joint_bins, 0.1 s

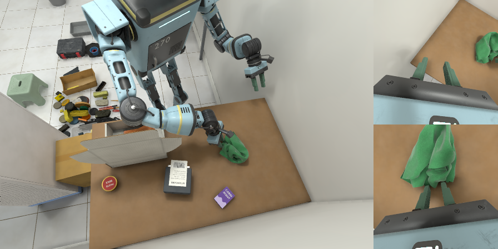R joints 90 27 -93 81 60 -53 33, 613 -103 42, 42 21 -88, 48 -87 2, 28. L joints 37 22 -13 119 20 -86 15, 546 240 143, 70 -11 -70, -16 -99 0, 40. Torso joints 474. Base. Camera 699 -468 901, -29 32 -90, 67 74 4

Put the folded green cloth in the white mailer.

125 125 128 122 127 131 126 64 128 128 128 128 128 128 128 93 128 128 128 128
